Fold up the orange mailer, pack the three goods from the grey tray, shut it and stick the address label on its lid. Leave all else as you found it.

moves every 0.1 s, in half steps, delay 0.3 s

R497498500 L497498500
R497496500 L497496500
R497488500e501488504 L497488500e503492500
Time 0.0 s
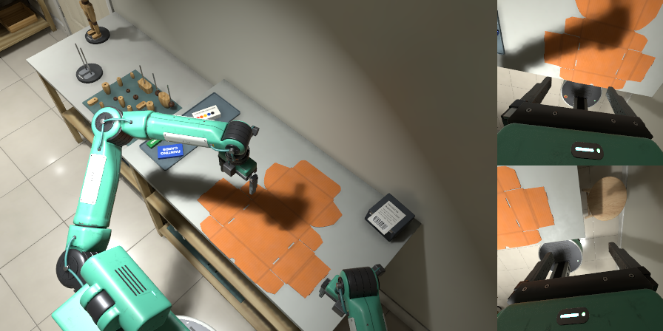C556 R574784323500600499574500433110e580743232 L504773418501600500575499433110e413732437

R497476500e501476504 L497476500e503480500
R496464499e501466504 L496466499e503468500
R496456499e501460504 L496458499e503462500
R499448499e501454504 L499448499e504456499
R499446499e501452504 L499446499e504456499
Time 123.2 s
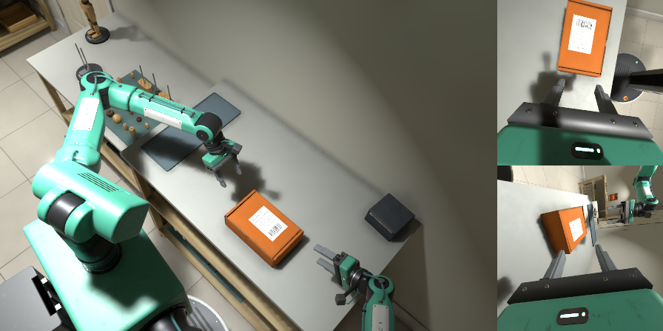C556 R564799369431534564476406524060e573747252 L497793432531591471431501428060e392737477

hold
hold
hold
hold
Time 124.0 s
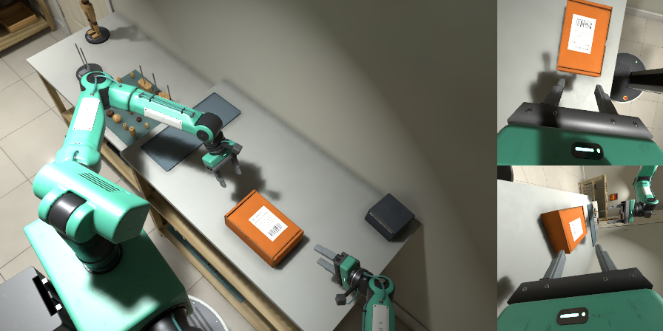C556 R564800369431534564476406524060e573747252 L497794432530591471431500428060e392737477

hold
hold
hold
hold
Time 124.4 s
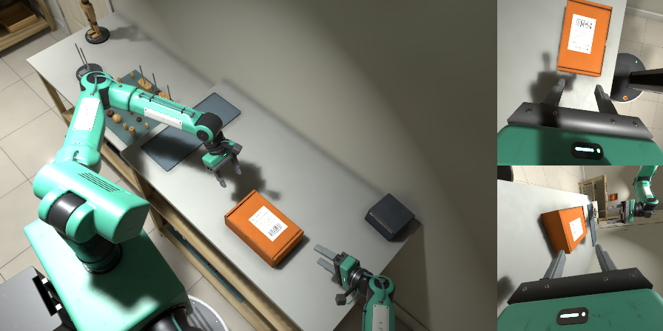C556 R564800369431534564476406524060e573747252 L497794432530591471431500428060e392737477

done
